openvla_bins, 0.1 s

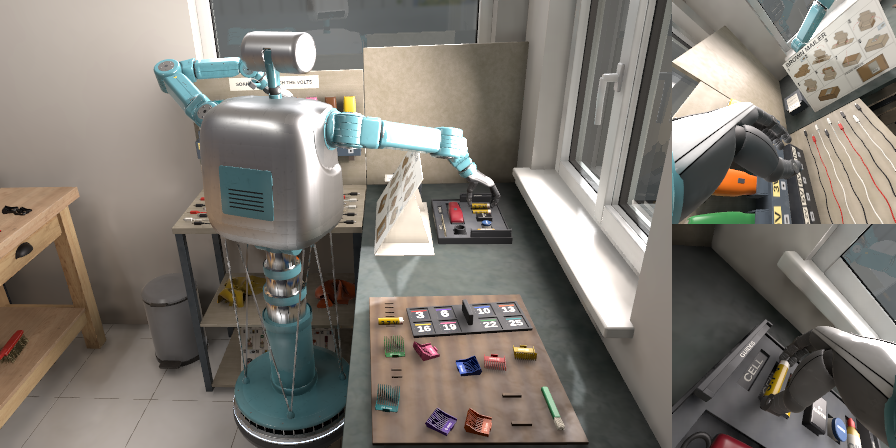R 532 -76 2023, 3 89 45, 100 1 -10, 60, tips 15 8 124, 21 83 126, 4 84 125. L -190 -389 2031, 5 90 44, -98 13 -15, 30, tips 15 -24 125, 21 -69 125, 4 -69 125. Base. Camera 878, -5 -90 -44

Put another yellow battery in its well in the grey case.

128 129 129 128 128 128 121 128 128 128 128 128 128 128 128 128 128 128 128 128 128 128 79 128 128 128 128 128 128 128 128 128 128 128 128
